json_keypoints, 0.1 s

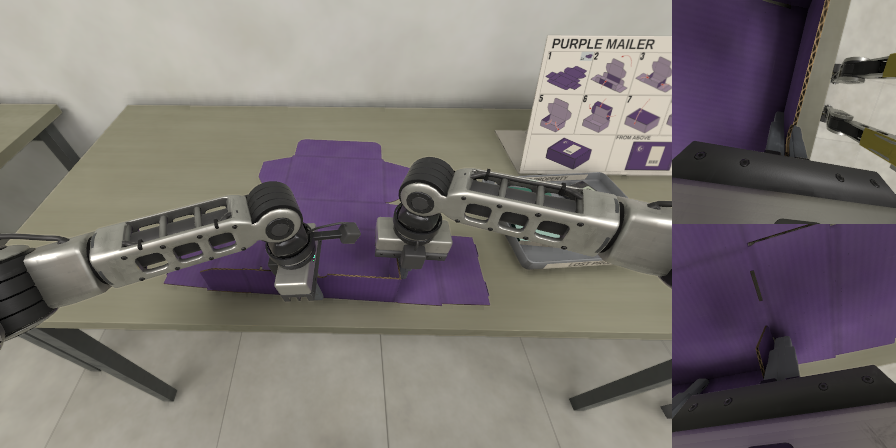R 418 -119 27, 0 0 -100, -7 -100 0, 0. L 380 34 23, -1 -21 -98, -100 7 -1, 3. Base. Head 0 50. Camera 116 0 516, 65 0 -76, 0 -100 0
{"right": {"points": [417.9, -118.9, 147.2, 418.8, -108.7, 27.2, 417.4, -128.7, 27.2]}, "left": {"points": [380.7, 59.7, 139.9, 368.3, 35.3, 22.5, 391.0, 33.7, 22.6]}, "base": [0.0, 0.0, 0.000], "head": [0.001, 0.869]}

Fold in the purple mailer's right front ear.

{"right": {"points": [410.4, -86.1, 147.2, 411.7, -75.7, 27.2, 410.3, -95.7, 27.1]}, "left": {"points": [381.2, 60.3, 130.9, 369.7, 36.1, 13.5, 389.7, 34.7, 13.6]}, "base": [0.1, 0.0, 0.000]}
